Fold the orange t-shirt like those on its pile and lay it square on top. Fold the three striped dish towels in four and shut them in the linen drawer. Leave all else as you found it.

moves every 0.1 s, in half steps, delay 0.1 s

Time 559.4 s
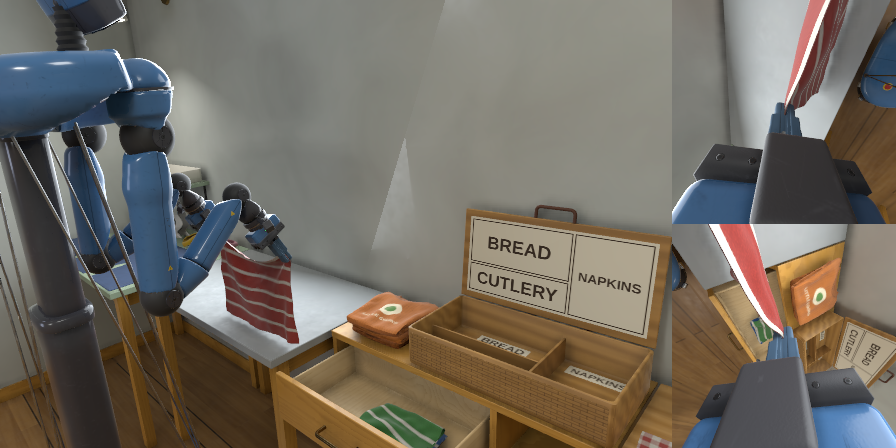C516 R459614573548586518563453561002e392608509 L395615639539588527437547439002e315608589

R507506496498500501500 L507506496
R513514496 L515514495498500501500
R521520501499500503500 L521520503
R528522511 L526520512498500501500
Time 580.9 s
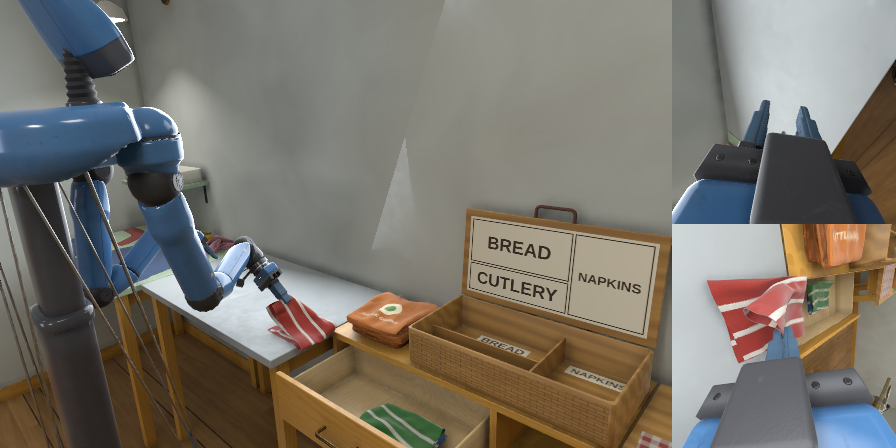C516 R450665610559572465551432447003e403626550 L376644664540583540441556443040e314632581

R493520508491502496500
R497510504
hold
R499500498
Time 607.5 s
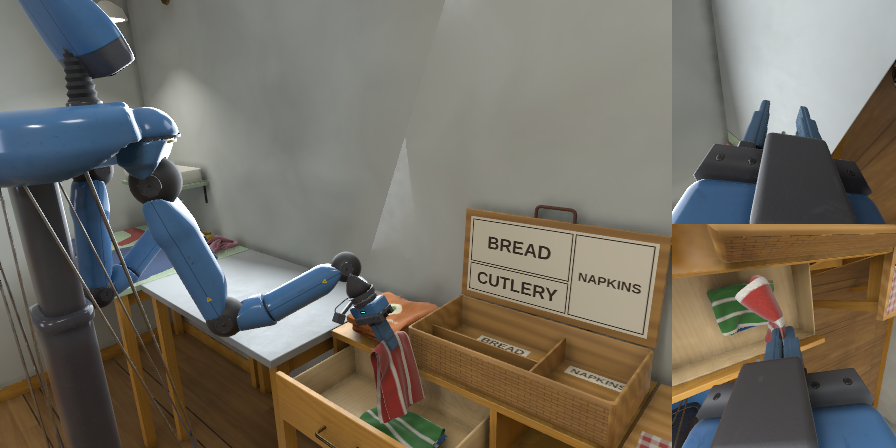C516 R527658517544588481562455436007e425629519 L376644664540583539441556443040e314632581

R556512452476506487500
R545510464481504489500
R530508476487502491500
R514504488493502495500
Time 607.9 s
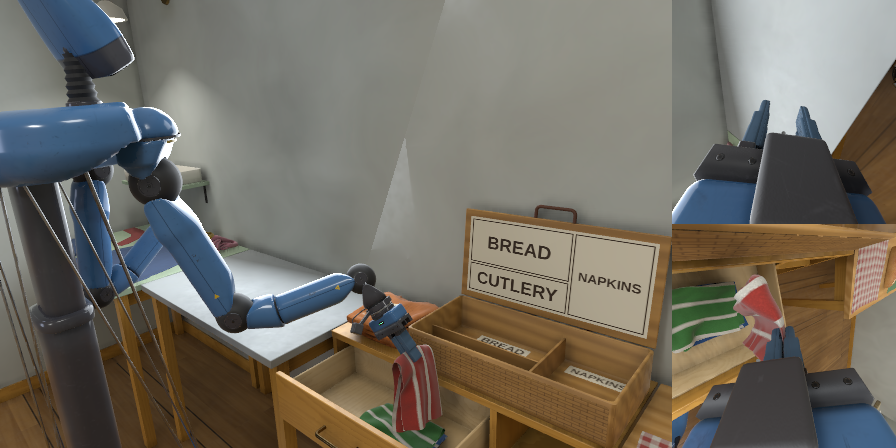C516 R540660505551578463555438444007e432626519 L376644664540583540441556443040e314632581

hold
hold
hold
hold
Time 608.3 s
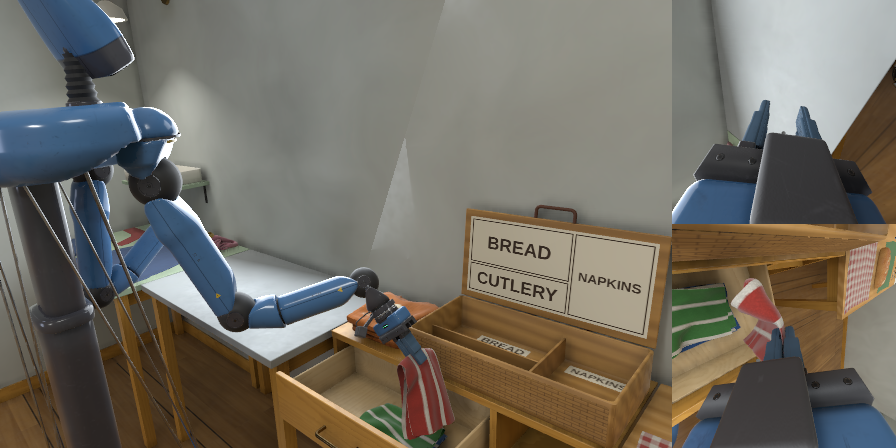C516 R541661505552576462554436445007e432626519 L376644664540583540441556443040e314632581

hold
hold
R500506500 L500504500
R500520500e500518500 L500518500e500518500
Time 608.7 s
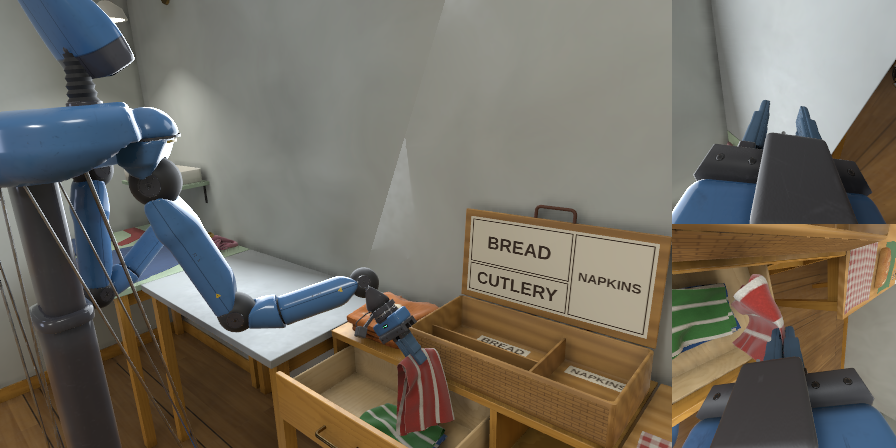C516 R541661505552576462554436445007e432626519 L376645664540583540441556443040e314632580

R500534500e500536500 L500536500e500536500
R500542500e500544500 L500544500e500544500
R500542500e500542500 L500544500e499542498
R500536500e500540500 L500538500e501540502
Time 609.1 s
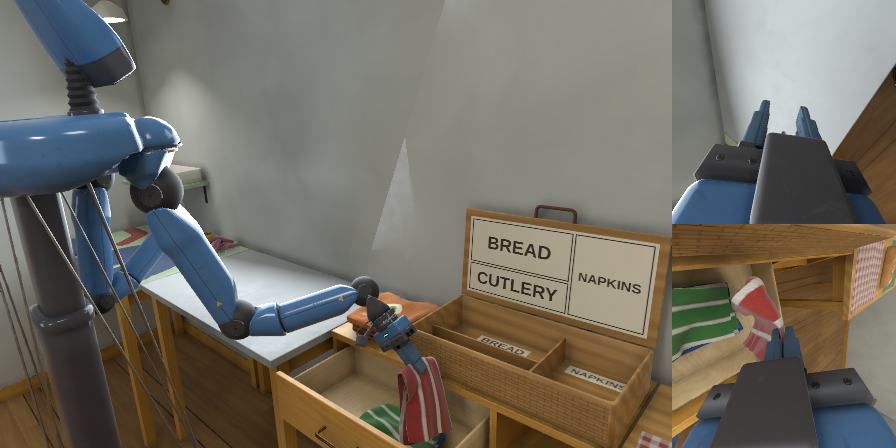C516 R541669505552576462554436445007e432635519 L376653664540583540441556443040e314641580

R500522500e503530501 L499522498e502532504
hold
hold
hold
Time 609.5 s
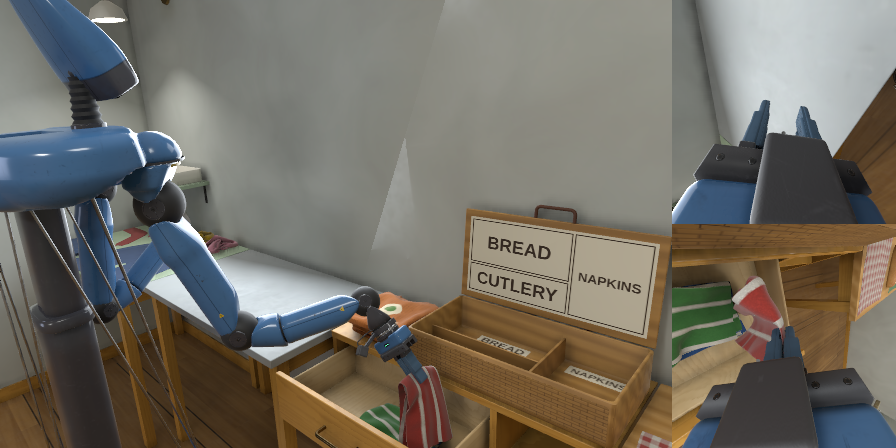C516 R541673505552576462554436445007e432639519 L376657664540583540441556443040e314645581

hold
hold
hold
hold
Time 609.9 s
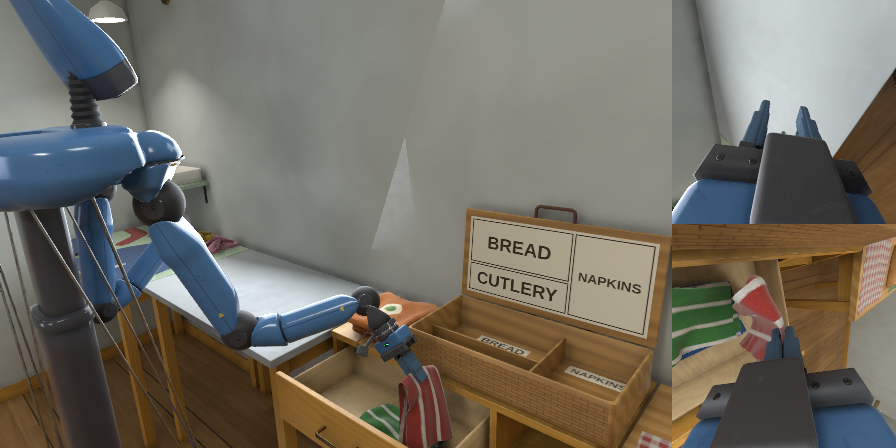C516 R541673505552576462554436445007e432639519 L376657664540583539441556443040e314645581

hold
hold
hold
hold
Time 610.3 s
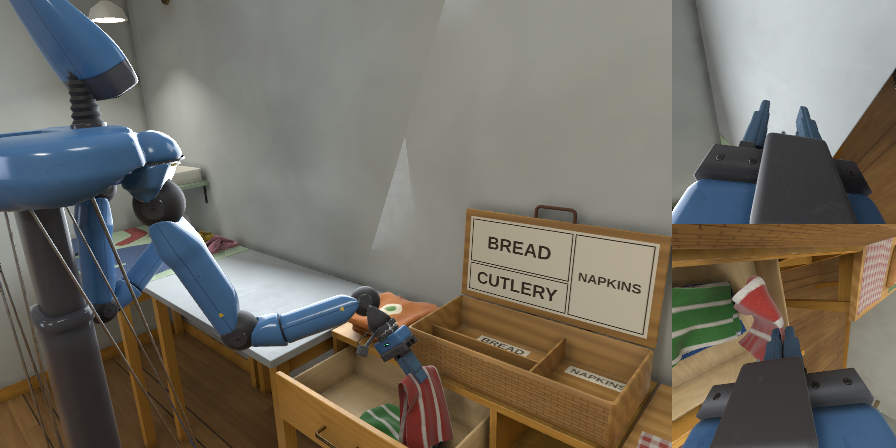C516 R541673505552576462554436445007e432639519 L376657664540583539441556443040e314645581

hold
hold
hold
hold
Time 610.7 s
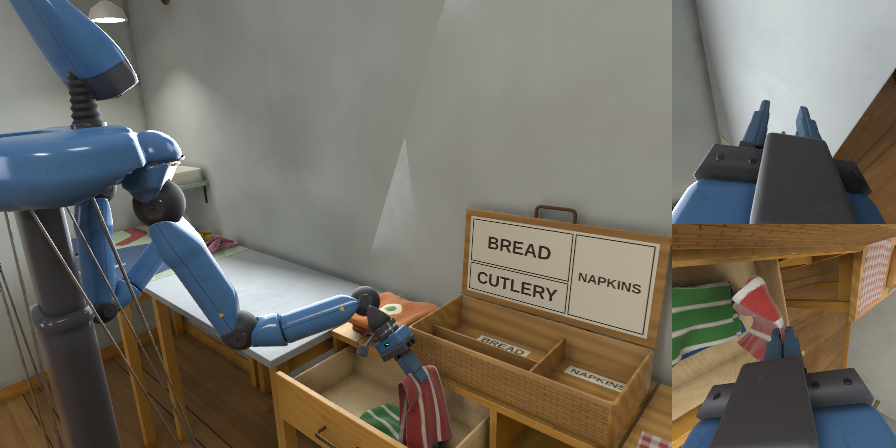C516 R541673505552576462554436445007e432639519 L376657664540583539441556443040e314645581

hold
hold
hold
hold
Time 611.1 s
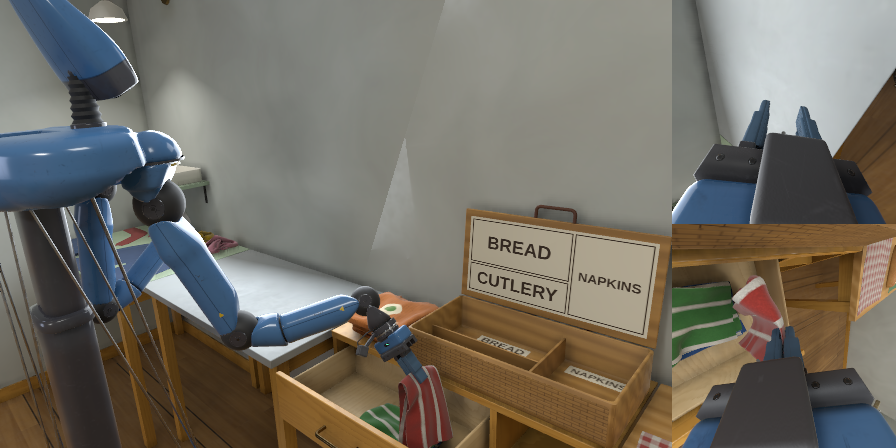C516 R541673505552576462554436445007e432639519 L376657664540583539441556443040e314645581

hold
hold
hold
hold
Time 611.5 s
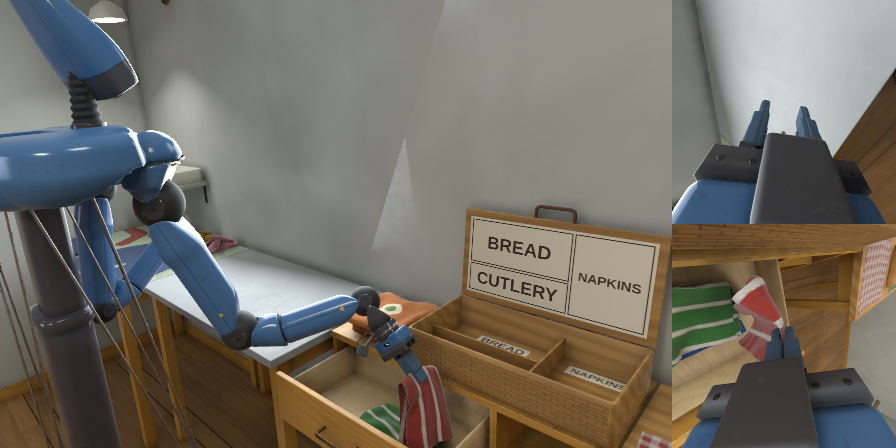C516 R541673505552576462554436445007e432639519 L376657664540583539441556443040e314645581

hold
hold
hold
R505504497
R513510494498502501500
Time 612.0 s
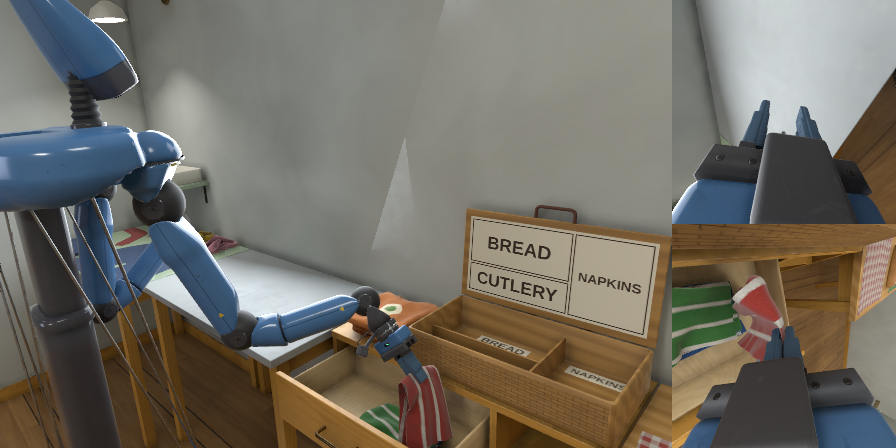C516 R541673505552576462554436445007e432639519 L376657664540583539441556443040e314645581

R518516496
R517522498498502501500
R504524509499502503500
R490520521502502504500
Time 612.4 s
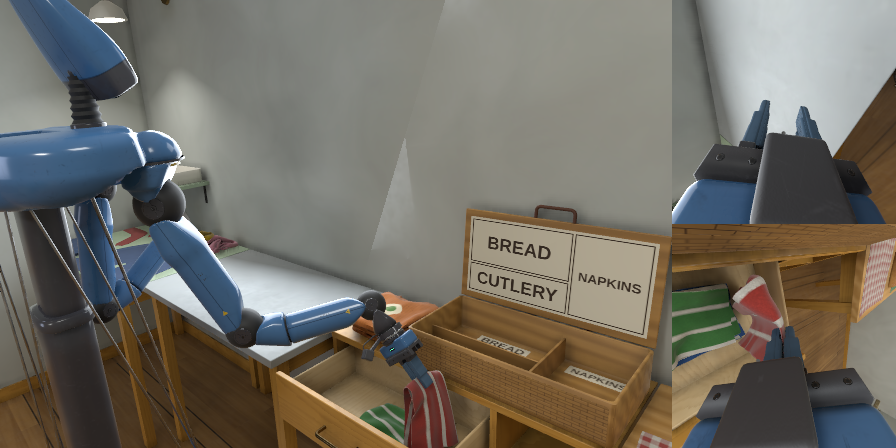C516 R545678504551576460553436445007e436637520 L376657664540583540441556443040e314645581

R481518525502500504500 L498500501
R477516525503500505500
R476514523504502507500
R477516525506502508500
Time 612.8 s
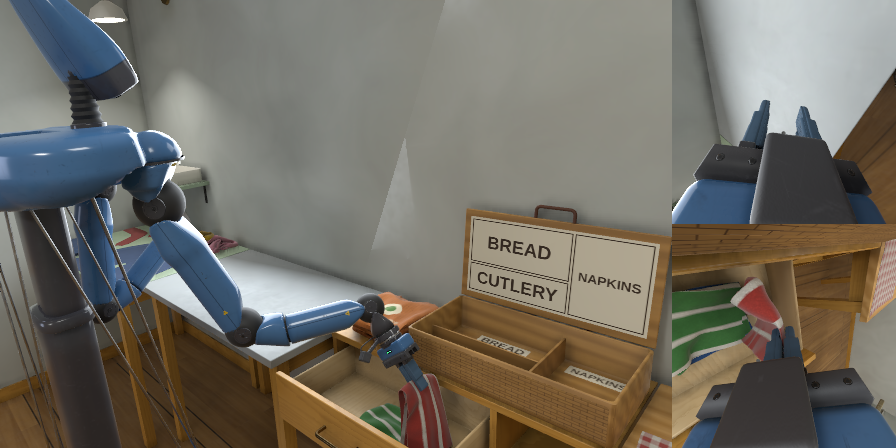C516 R541682509547579461555439443007e434638521 L376657664540583540441556443040e314645581

R477518525507502510500
R476518523507502510500
R476520523509500509500
R478522522510500511500
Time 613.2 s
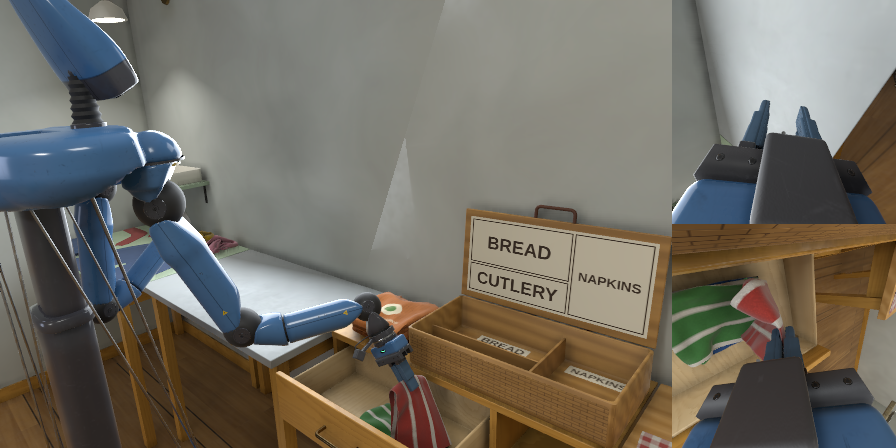C516 R535686515541584465559446440007e432639522 L376657664540583540441556443040e314645581

R480522523508500512500
R481524521508502512500
R485520514507502510500
R491514509505500506500
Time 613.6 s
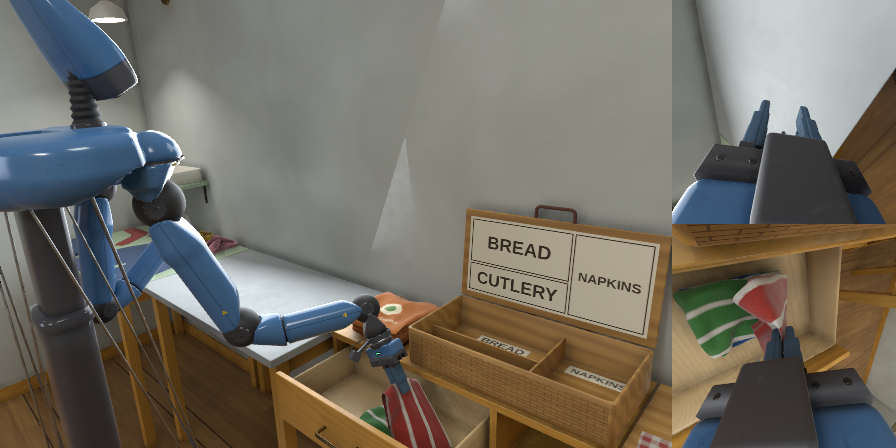C516 R531691519534589469562454436007e433638522 L376657664540583540441556443040e314645581

R494506505504500503500
hold
R500500500
hold
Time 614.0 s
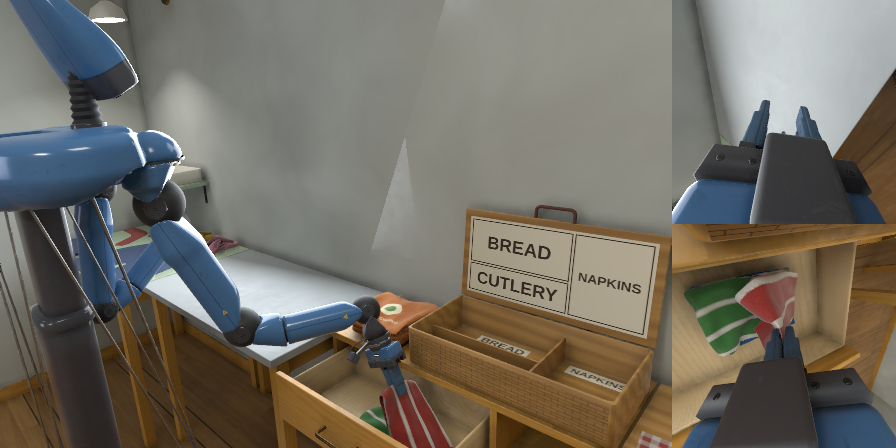C516 R530692521532591472563458435007e433638522 L376657664540583540441556443040e314645581

hold
hold
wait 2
R501490497499498498500
R503478496498496496500
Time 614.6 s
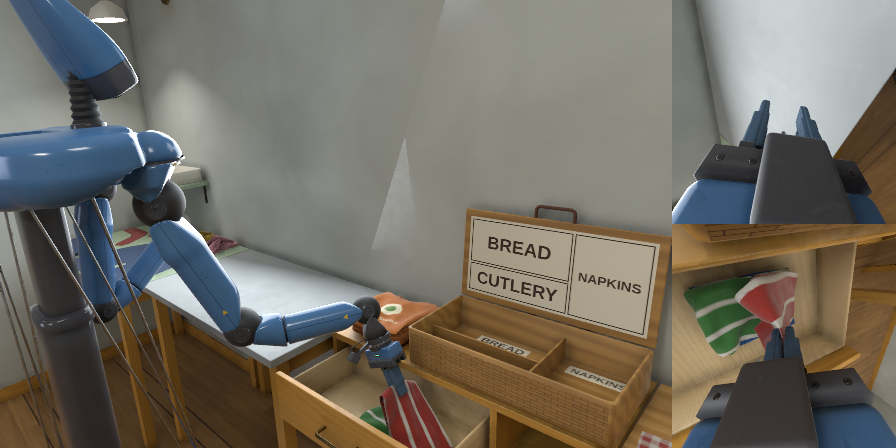C516 R530692520533590472563457436007e432638522 L376657664540583540441556443040e314645581

R507470492496496493500
R510464488497494490500
R513462487497492490500
R514462484496492491500
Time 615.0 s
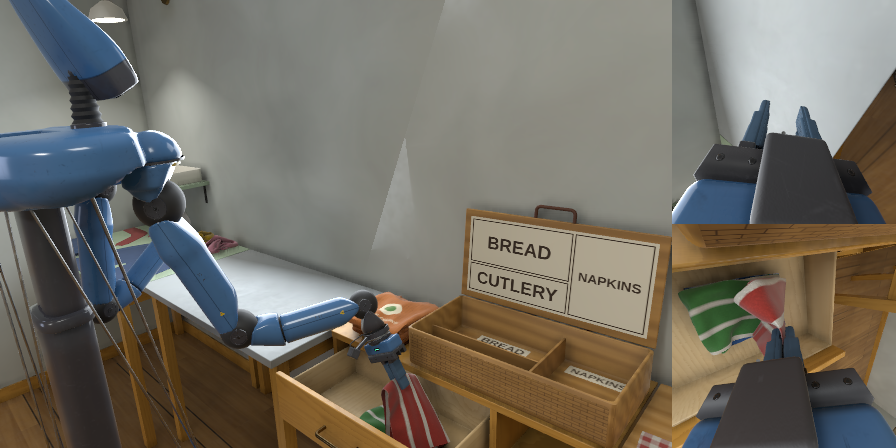C516 R532684518540587472563452439007e431639521 L376657664540583540441556443040e314645581

R516466483496492491500
R519468479496490491500
R520470477496488491500
R522472476497488490500
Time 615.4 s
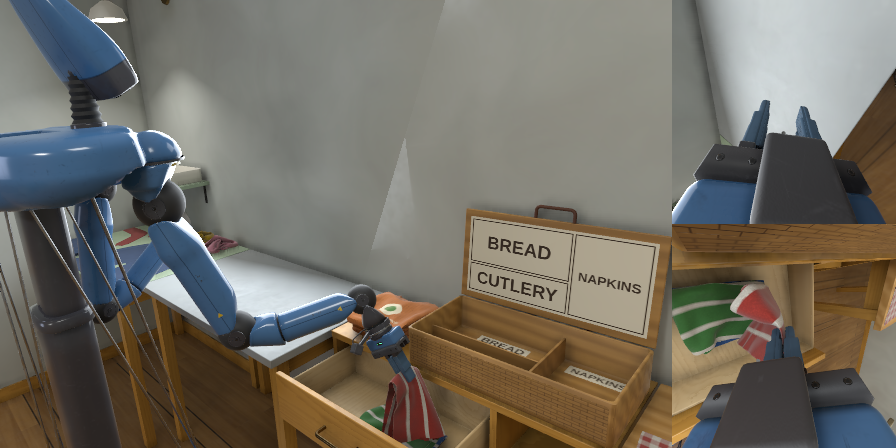C516 R536677514547584472564446446007e430640520 L376657664540583539441556443040e314645581

R523478475497488490500
R527484473496488491500
R528492471496488493500
R526498471500488496500
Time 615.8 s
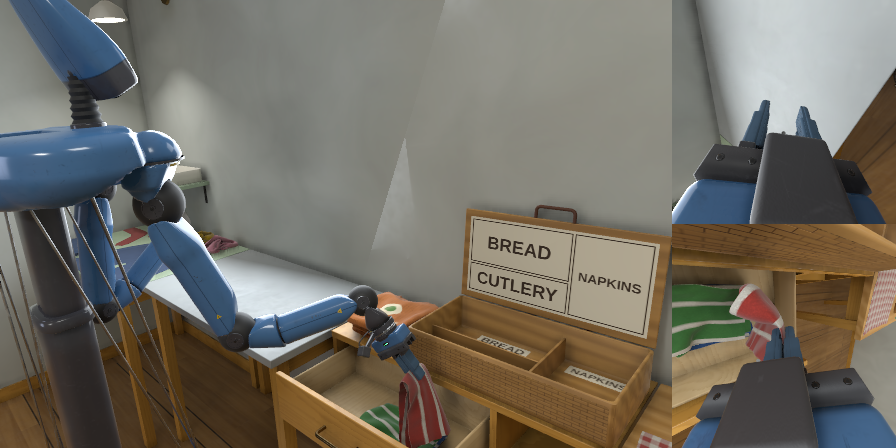C516 R542674508555580475565441453007e431639518 L376657664540583539441556443040e314645581

R526502471500488496500
R527502473498488496500
R521502479498492496500
R513500485499496498500
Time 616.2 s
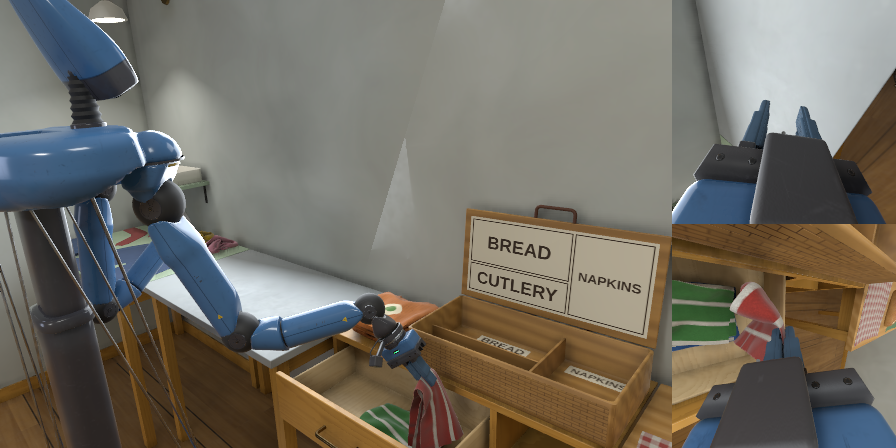C516 R548674502559578479567439459007e433638516 L376657664540583540441556443040e314645581

R505500493
R502498499500498500500
R500500500
hold
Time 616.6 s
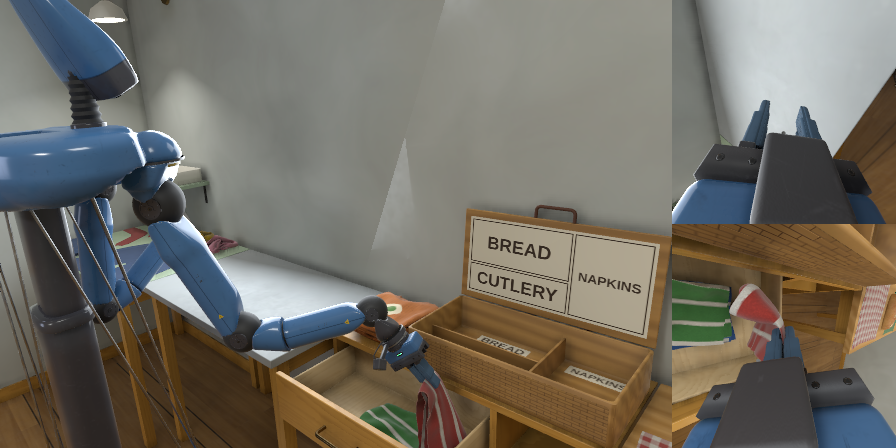C516 R549675501559578481568439460007e435638515 L376657664540583540441556443040e314645581

hold
hold
hold
hold
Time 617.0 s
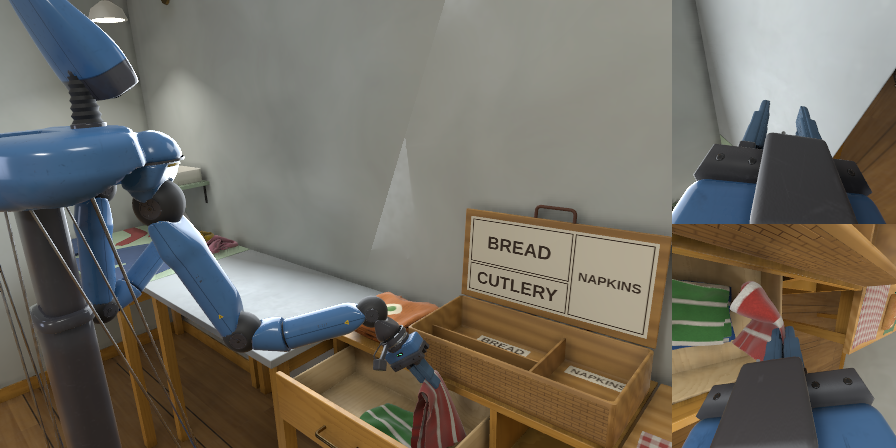C516 R549675501559578481568439460007e435638515 L376657664540583540441556443040e314645581

hold
hold
hold
hold
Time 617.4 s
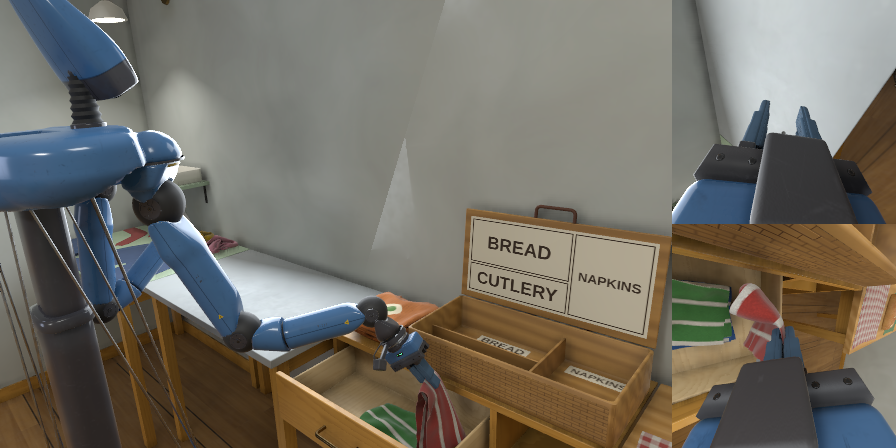C516 R549675501559578481568439460007e435638515 L376657664540583540441556443040e314645581

hold
hold
hold
hold
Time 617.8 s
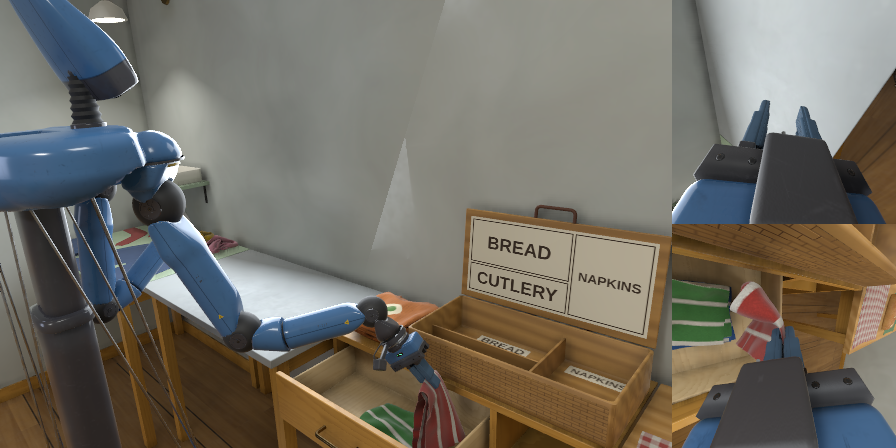C516 R549675501559578481568439460007e435638515 L376657664540583540441556443040e314645581

hold
hold
hold
hold
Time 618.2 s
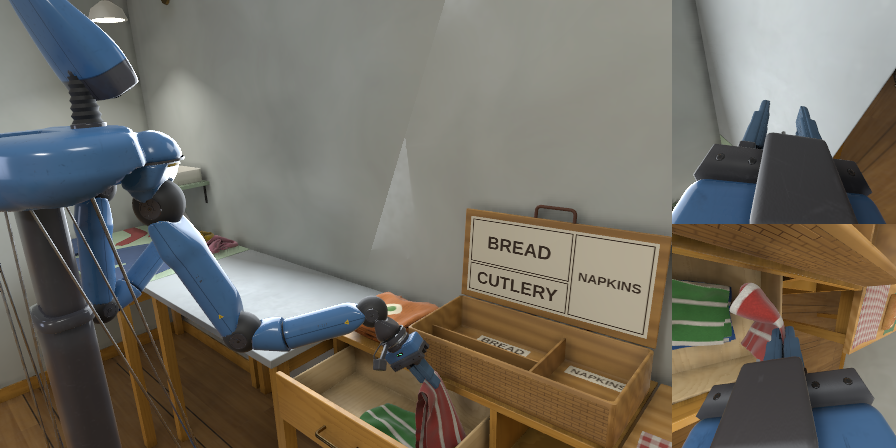C516 R549675501559578481568439460007e435638515 L376657664540583540441556443040e314645581

hold
hold
hold
hold
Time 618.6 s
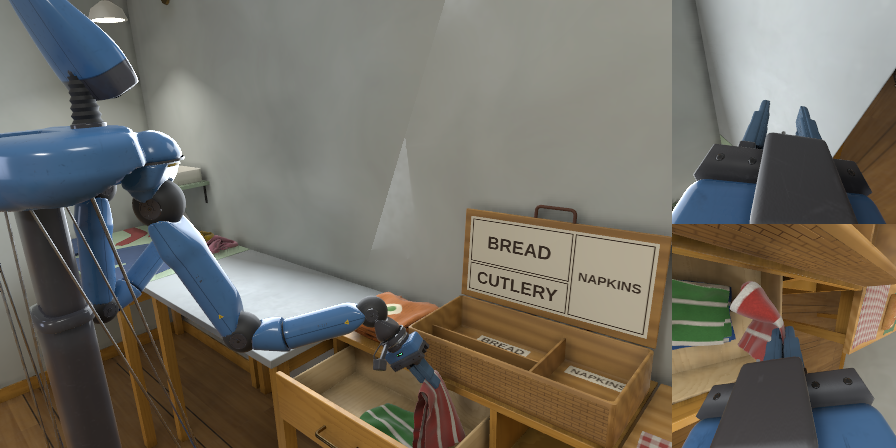C516 R549675501559578481568439460007e435638515 L376657664540583540441556443040e314645581

hold
hold
hold
hold
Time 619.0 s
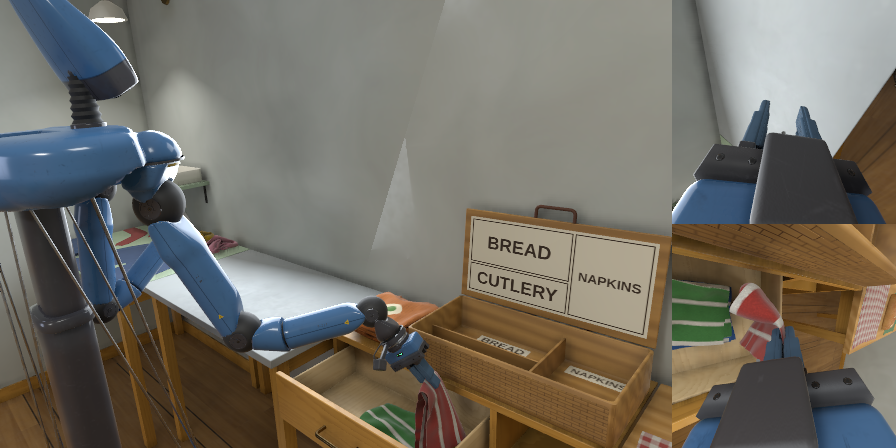C516 R549675501559578481568439460007e435638515 L376657664540583540441556443040e314645581

hold
R503506496
R506514495
R508522494
